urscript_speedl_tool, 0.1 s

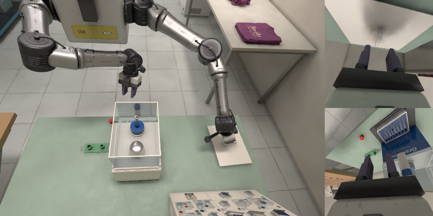R -112 647 547, -11 95 -30, 94 0 -34, 34. L 410 781 393, 47 88 6, -12 -1 99, 42. Base. Camera 877, 7 81 58, 100 -8 0

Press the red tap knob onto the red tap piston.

speedl(in_tool([0.019, -0.167, 0.170, 0.05, -0.05, 0.17]), a=5) # right
rq_move(163) # right
speedl(in_tool([0.000, 0.000, 0.000, 0.00, 0.00, 0.00]), a=5) # left
rq_move(141) # left
set_base([0.000, 0.000, 0.00])
